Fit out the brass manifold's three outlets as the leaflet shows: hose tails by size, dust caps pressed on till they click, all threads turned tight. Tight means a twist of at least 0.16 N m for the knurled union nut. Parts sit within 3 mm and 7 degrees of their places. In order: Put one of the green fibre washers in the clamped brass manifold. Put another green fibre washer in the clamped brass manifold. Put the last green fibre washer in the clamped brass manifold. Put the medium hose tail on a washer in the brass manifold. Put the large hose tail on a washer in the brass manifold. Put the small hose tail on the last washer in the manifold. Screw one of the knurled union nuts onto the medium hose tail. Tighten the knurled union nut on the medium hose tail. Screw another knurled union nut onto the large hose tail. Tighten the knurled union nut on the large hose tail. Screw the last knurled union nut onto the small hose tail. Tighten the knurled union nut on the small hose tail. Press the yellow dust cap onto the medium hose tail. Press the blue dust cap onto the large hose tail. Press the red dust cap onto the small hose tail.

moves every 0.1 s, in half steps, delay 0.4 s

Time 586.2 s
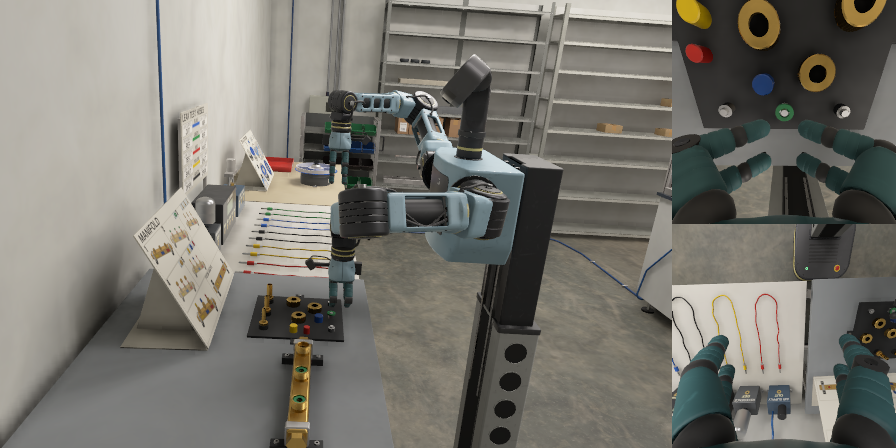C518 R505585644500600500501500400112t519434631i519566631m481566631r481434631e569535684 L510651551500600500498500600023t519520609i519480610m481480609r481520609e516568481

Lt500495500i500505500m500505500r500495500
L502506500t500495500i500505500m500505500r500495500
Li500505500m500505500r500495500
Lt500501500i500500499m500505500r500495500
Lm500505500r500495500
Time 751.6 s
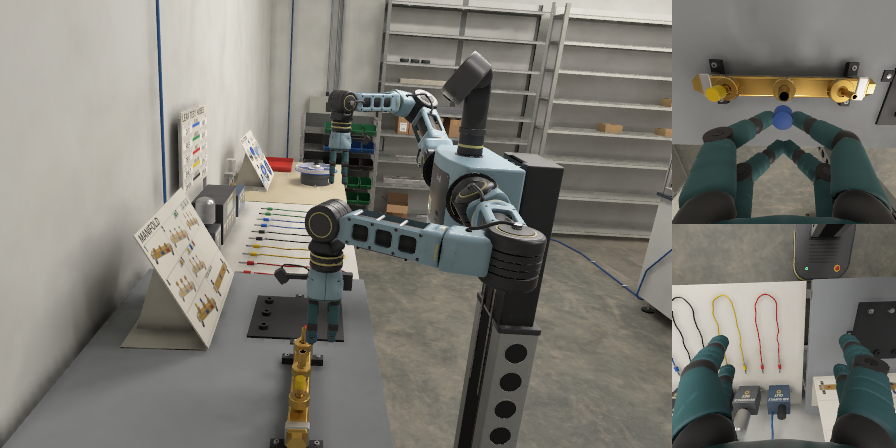C518 R505585643500600500501500400112t519434631i519566631m481566631r481434631e569534685 L499622466500600500497500600014t519514630i519483630m481495631r481505631e571569440

L496518500
L500516500
L502516500
L502516502
L502516502
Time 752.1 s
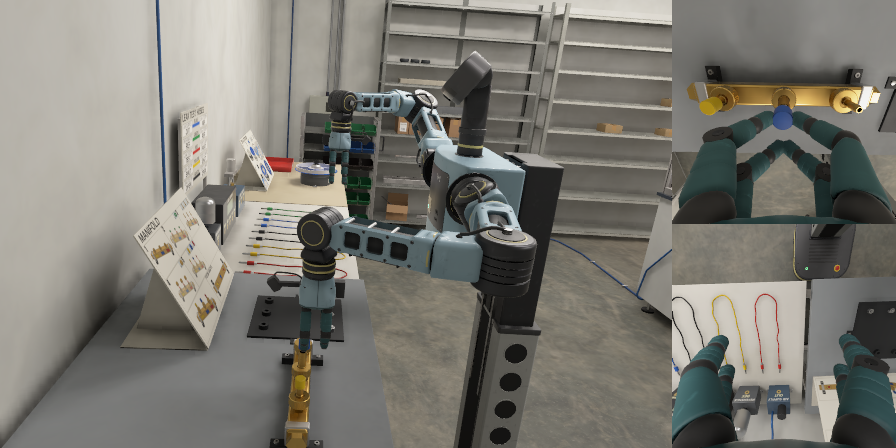C518 R505585643500600500501500400112t519434631i519566631m481566631r481434631e569534685 L496627466500600500497500600014t518514630i519483630m481495631r481505631e568571440

L502516502
L502516500
L502516500
L502514500
L502514500
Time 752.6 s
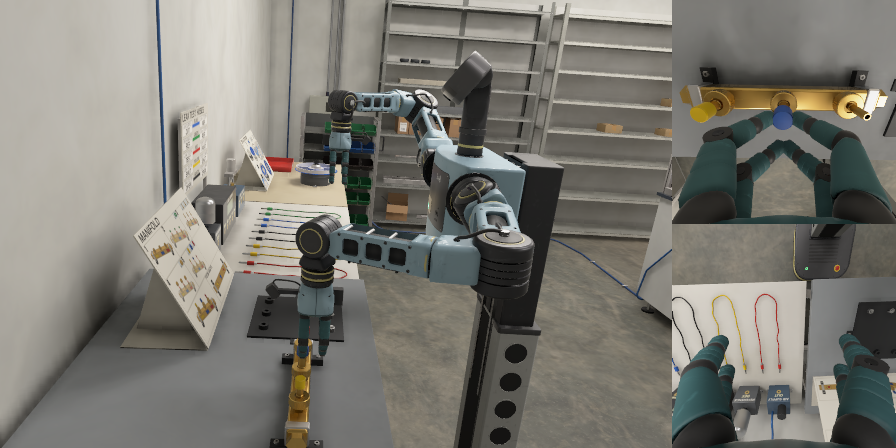C518 R505585643500600500501500400112t519434631i519566631m481566631r481434631e569534685 L496630466500600500497500600014t518514630i519483630m481495631r481505631e568572440

L502514500
hold
L502506500
L502500500
L502492500
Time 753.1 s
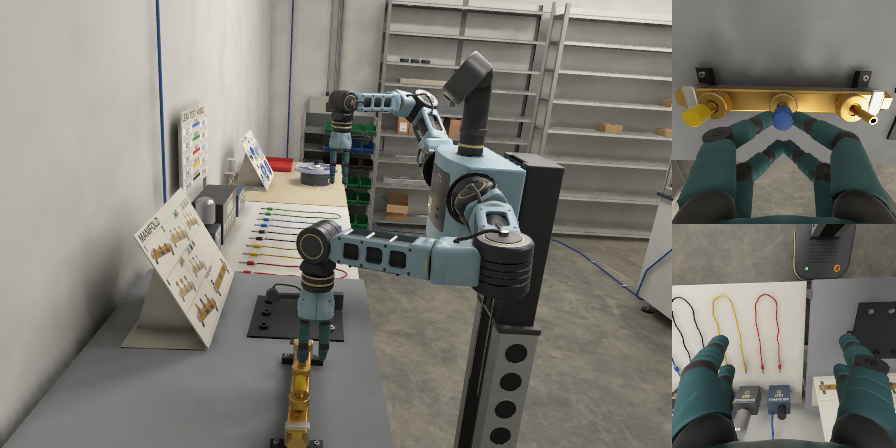C518 R505585644500600500501500400112t519434631i519566631m481566631r481434631e569534685 L496632467499600500497500600014t518514630i519484630m481495631r481505631e568572440

L502488500
hold
L504490500
hold
hold
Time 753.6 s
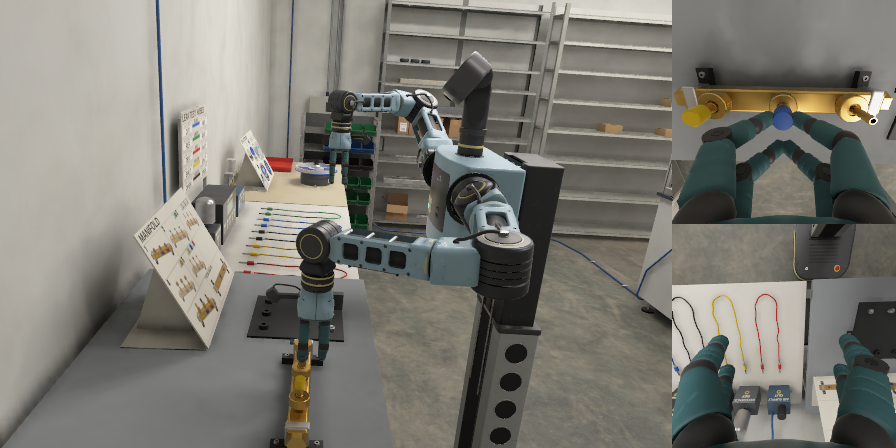C518 R505585643501600500501500400112t519434631i519566631m481566631r481434631e569534685 L496632467500600500497500600014t518514630i519484630m481495631r481505631e568572440

hold
Lt500490497i500516494m500516492r500484492
Lt500499500i500499500m500499500r500499500
Lt500502500i500498500m500498500r500502500
Lt500503499i500496499m500496499r500504499
Lt500508500i500492500m500488500r500513500
Lt500508500i500492501m500487500r500514500
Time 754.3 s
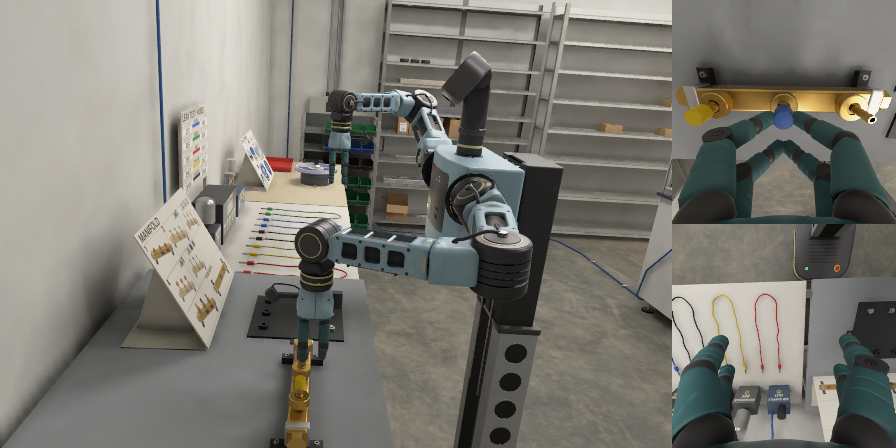C518 R505585643501600500501500400112t519434631i519566631m481566631r481434631e569534685 L496631466500600500497500600017t518516631i519483630m481494631r481505631e568572440

Lt500504500i500496501m500489500r500512500
Lt500499500i500502501
L502494502i500504500
L502482502
L501470512t500499500i500503499m500504499r500497499
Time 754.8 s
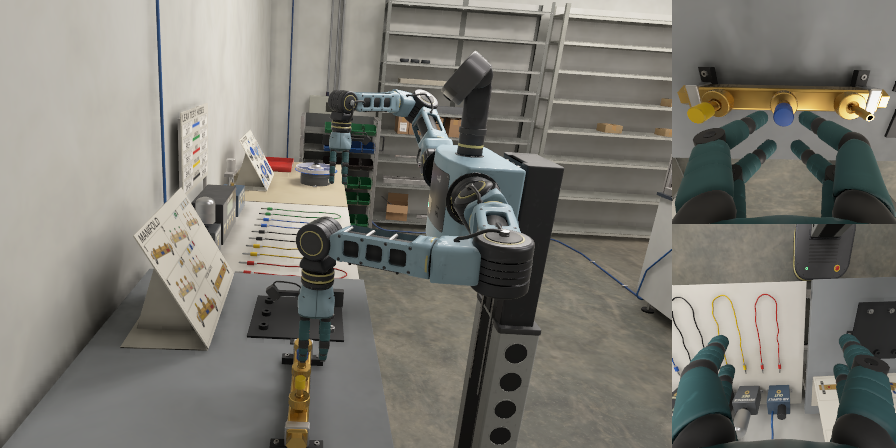C518 R505585643500600500501500400112t519434631i519566631m481566631r481434631e569534685 L496631466500600500497500600034t518524631i519474631m481481631r481519631e568572440

L502462532t500493498i500511496m500513496r500487496
L501464564t500497499i500505499m500505499r500495499
L503474594t500492498i500513497m500511497r500489497
L502486621t500503501i500496502m500493502r500506502
L502498635i500494502e424532525
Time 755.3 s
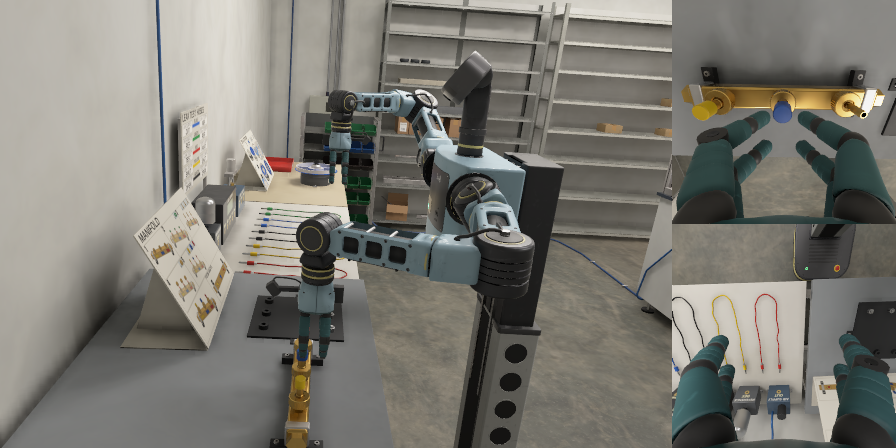C518 R505585643500600500501500400112t519434631i519566631m481566631r481434631e569534685 L496627468500600500497500600023t518520630i519481630m481483630r481518630e568572441

L502510641e415536534
L502520641t500502501m500496501e412540542
L504530638
L504542636
L503554629
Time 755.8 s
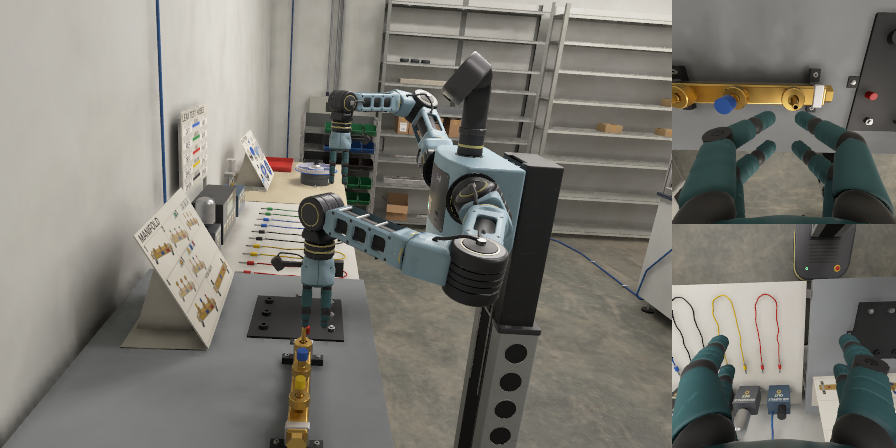C518 R505585643500600500501500400112t519434631i519566631m481566631r481434631e569534685 L496624491500600499497501600023t518520630i519481630m481481631r481519630e555577444

L504564618
L503568598
L503568574
L502560550
L503546530
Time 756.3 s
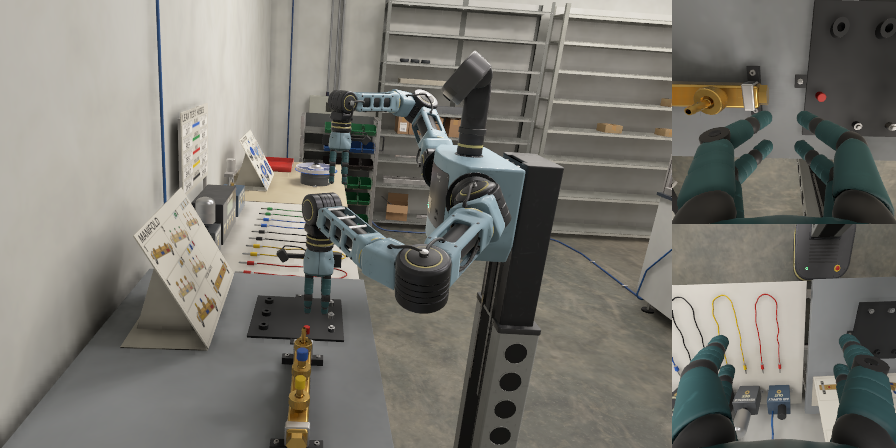C518 R505585643500600500501500400112t519434631i519566631m481566631r481434631e569534685 L496633519500600499497501600025t518521631i519480631m481480631r481520631e538588456

L502530516
L503516506
hold
hold
hold
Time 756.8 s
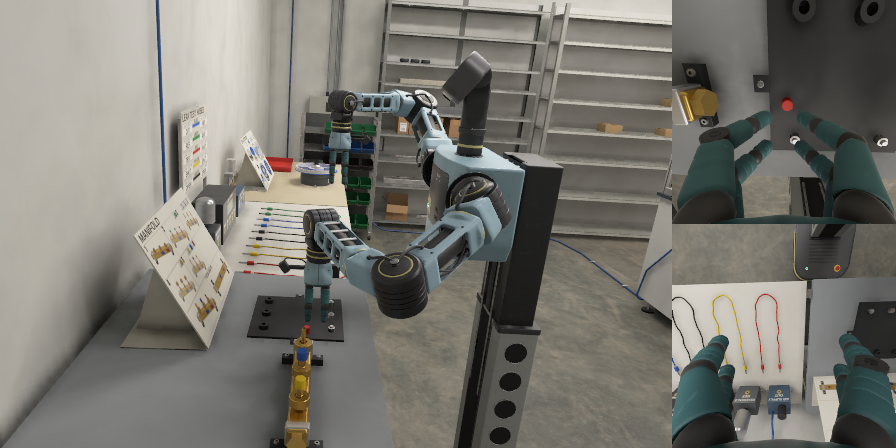C518 R505585644500600500501500400112t519434631i519566631m481566631r481434631e569534685 L496645530500600499497501600025t518521631i519480631m481480631r481520631e533594464

hold
hold
hold
L502498496
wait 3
L502500500
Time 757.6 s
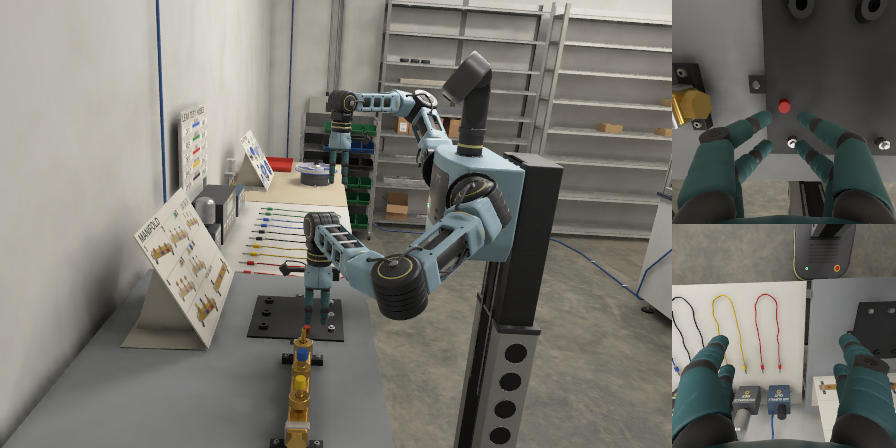C518 R505585644500600500501500400112t519434631i519566631m481566631r481434631e569534685 L496646530500600500497500600025t518521631i519480631m481480631r481520631e533595464

hold
L502502500
L502508500
L500518500
L500528500
L500532500
L502532502
L502528500t500495500i500504500m500505500r500496500
